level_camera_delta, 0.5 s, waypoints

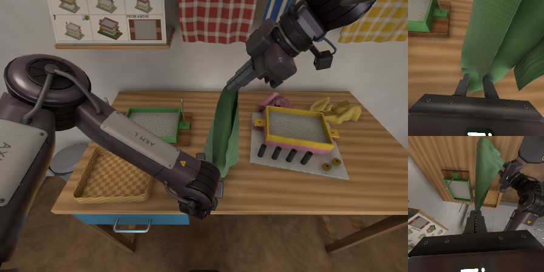R 65 210 347, -57 79 21, 1 26 -97, 2. L 16 544 313, 16 70 69, 98 -7 -16, 31. Base. Head 0 47. Camera 596, 0 73 68, 100 0 0

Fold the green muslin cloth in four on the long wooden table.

R500500500500500500498 L500503505500501499469 B500500500 E501502
